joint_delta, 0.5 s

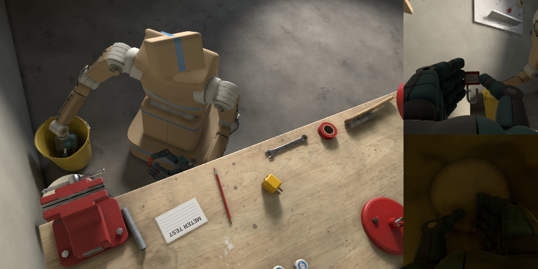R joints 12 41 68 47 -59 46, 372 -543 33, 0 2 -100, 51 -86 -2, 25, tips 0 -27 180, 43 24 183, 14 24 183, -14 24 183, -43 24 183. L joints 1 9 113 123 -67 -12, 433 50 490, 34 -86 38, -93 -37 0, 32, tips 0 34 180, 43 -25 183, 14 -25 183, -14 -25 183, -43 -25 183. Torso joints 29. Camera 916 290 1707, -51 -7 -86, -34 93 13

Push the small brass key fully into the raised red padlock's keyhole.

R505493504493496506501t500500500i500501500m500501500r500501500l500501500 L500500501500500500485t500476493i500511497m500513495r500514495l500511497
